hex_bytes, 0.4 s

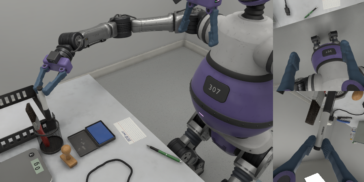R -291 462 632, -30 34 -89, 95 1 -32, 15. L 174 293 665, 0 100 0, -59 0 80, 100. Camera 697, 0 60 80, 100 -1 0

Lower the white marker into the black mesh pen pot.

AD67A791079982891AFFF800801800800800800000
